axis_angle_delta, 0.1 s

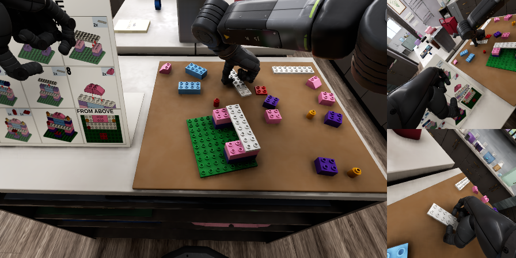R 637 -113 10, 0 1 -100, 33 -94 0, 15, tips 17 25 107, 18 67 108, 6 44 68, -10 40 60, -21 40 54. L 409 223 222, 1 0 -100, -94 34 -1, 21, tips 16 -22 107, 17 -72 108, 7 -44 74, -10 -41 66, -21 -39 59. Base. Head 2 42. Camera 169 5 387, 60 2 -80, 3 -100 0

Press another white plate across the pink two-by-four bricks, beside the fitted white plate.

right position: -0.7 0.0 1.3; gripper: 0.1; thumb: 0.1 1.1 -0.4; index: 0.2 -1.1 -0.5; middle: 0.0 0.0 -0.2; ring: 0.0 0.1 -0.2; little: 0.0 0.1 -0.2
left position: 0.0 0.0 0.0; gripper: 2.1; thumb: 0.1 0.0 0.0; index: 0.0 0.0 0.0; middle: 0.0 0.0 0.0; ring: 0.0 0.0 0.0; little: 0.0 0.0 0.0
base: 0.0 0.0 0.0
head: 0.1 0.0
